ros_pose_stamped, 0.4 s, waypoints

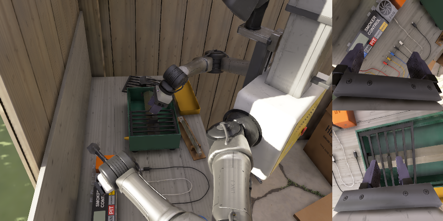R 435 123 200, 30 35 -88, 76 -64 1, 36. L 240 483 249, 40 -23 -89, -20 -97 16, 94. Base. Camera -161 768 965, 47 -58 -66, -74 -67 6
right_pose: {position: {x: 0.4353, y: 0.1230, z: 0.1999}, orientation: {x: -0.880, y: -0.410, z: -0.219, w: 0.098}}
right_gripper: {position: 0.0358}
left_pose: {position: {x: 0.2400, y: 0.4831, z: 0.2488}, orientation: {x: 0.968, y: -0.081, z: 0.215, w: 0.100}}
left_gripper: {position: 0.0940}
base: {forward: 0.0000, left: 0.0000, turn_left: 0.000}

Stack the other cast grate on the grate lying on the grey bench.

right_pose: {position: {x: 0.4356, y: 0.1234, z: 0.1321}, orientation: {x: -0.881, y: -0.410, z: -0.215, w: 0.098}}
left_pose: {position: {x: 0.2400, y: 0.4833, z: 0.2490}, orientation: {x: 0.968, y: -0.081, z: 0.215, w: 0.100}}
